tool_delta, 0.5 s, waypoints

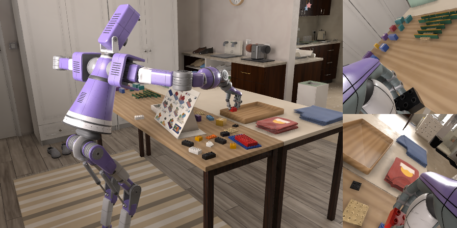R 340 519 1742, 0 100 0, 90 0 44, 26, tips 14 26 124, 24 67 125, 6 67 125, -10 44 55. L -514 533 2380, 0 100 0, 4 0 -100, 26, tips 15 -27 124, 24 -68 125, 6 -68 125, -10 -43 56. Base. Camera 1498, -1 30 95, 100 3 0

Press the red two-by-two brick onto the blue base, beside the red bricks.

R460510609500500508485t502527491i498487496m499487495r500500500 L499500501500500500485t503470489i498515495m499515494r500500500 B500500500
